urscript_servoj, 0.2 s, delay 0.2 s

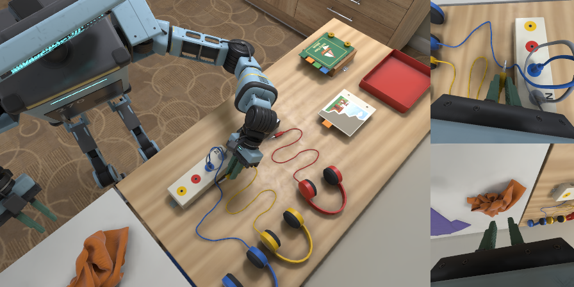R joints 149 65 -98 136 -101 71 -124, 478 -218 200, 55 20 -81, -34 94 0, 25. L joints 92 56 -52 92 98 -77 115, 574 278 64, 14 -55 -82, -98 0 -18, 13. Torso joints 305. Base. Camera 874 49 902, -43 25 -86, 54 84 -3
servoj([2.5956, 1.1268, -1.7144, 2.3716, -1.7622, 1.2333, -2.1689]) # right
rq_move(197) # right
servoj([1.5998, 0.9791, -0.9073, 1.6135, 1.7159, -1.3361, 2.0063]) # left
rq_move(224) # left
set_torso([0.305])
set_base([0.000, 0.000, 0.0000])

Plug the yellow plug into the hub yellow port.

servoj([2.5972, 1.1265, -1.7132, 2.3714, -1.7603, 1.2345, -2.1692]) # right
servoj([1.6817, 1.0435, -0.8575, 1.7908, 1.6485, -1.2947, 1.5989]) # left
rq_move(255) # left
